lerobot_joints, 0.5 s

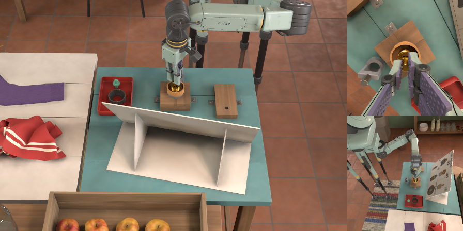R joints -13 113 79 101 65 96 -139, 576 -319 115, 0 0 -100, 74 -68 0, 9. Torso joints 546. Camera 1653 -476 1225, -63 9 -77, 12 99 1
{"j1.pos": -12.8, "j2.pos": 112.7, "j3.pos": 78.8, "j4.pos": 100.9, "j5.pos": 65.4, "j6.pos": 95.9, "j7.pos": -139.2, "grip.pos": 7, "t1.pos": 545.6}

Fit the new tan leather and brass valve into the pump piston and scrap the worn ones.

{"j1.pos": -12.9, "j2.pos": 112.0, "j3.pos": 79.9, "j4.pos": 102.0, "j5.pos": 66.4, "j6.pos": 94.6, "j7.pos": -139.5, "grip.pos": 5, "t1.pos": 545.6}
